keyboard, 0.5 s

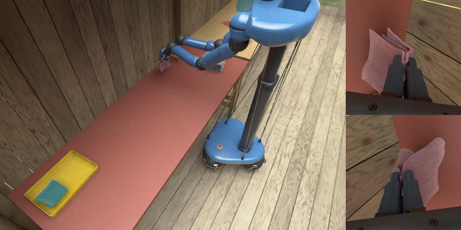R -86 1081 1765, -54 79 28, 63 61 -48, 9. L -140 1083 1689, -45 79 41, -66 -61 44, 9. Base. Camera 2055, -2 73 69, 100 3 0

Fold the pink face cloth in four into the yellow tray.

R> x3 L> x4 B -1 68 0.0
